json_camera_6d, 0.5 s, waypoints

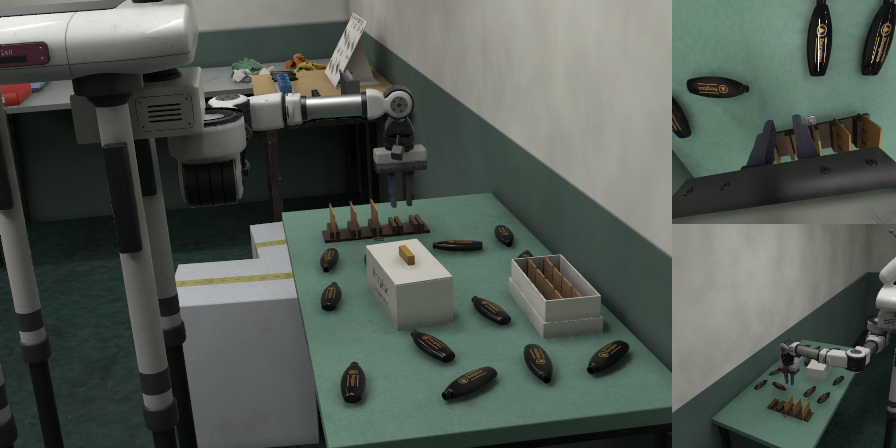R 146 -52 1959, 6 95 32, -99 9 -9, 24. Base. Camera 708, -6 -94 -33
{"arm": {"position": [0.146, -0.052, 1.959], "rotation": [0.114, 0.312, -0.943, -0.992, 0.089, -0.090], "gripper": 0.024}, "base": [0.000, 0.000, 0.000]}

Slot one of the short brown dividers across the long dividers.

{"arm": {"position": [0.088, -0.082, 2.051], "rotation": [0.121, 0.317, -0.941, -0.990, 0.101, -0.094], "gripper": 0.024}, "base": [0.000, 0.000, 0.000]}
